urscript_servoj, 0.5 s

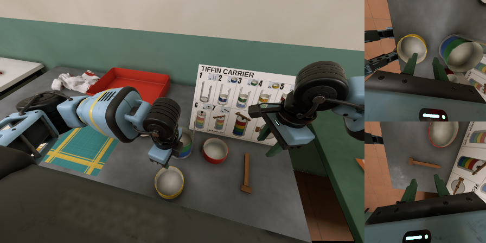R joints 115 43 -91 116 -86 90 -37, 428 -171 200, -1 0 -100, 94 34 -1, 44. L joints 90 34 -80 127 -105 99 -10, 351 112 123, 1 1 -100, 98 -18 1, 40. Torso joints 453. Base. Head 14 50. Camera 160 19 564, 62 16 -77, 24 -97 0
servoj([2.0026, 0.7482, -1.5968, 2.0241, -1.5094, 1.5697, -0.6451]) # right
rq_move(153) # right
servoj([1.5786, 0.5988, -1.4020, 2.2243, -1.8373, 1.7305, -0.1680]) # left
rq_move(163) # left
set_torso([0.453])
set_base([0.000, 0.000, 0.0000])
set_head([0.2444, 0.8725])

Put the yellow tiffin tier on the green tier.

servoj([1.4456, 0.5897, -1.5220, 2.4296, -2.0127, 1.7388, 0.0468]) # left
set_base([0.000, 0.000, -0.0004])
set_head([0.2428, 0.8723])
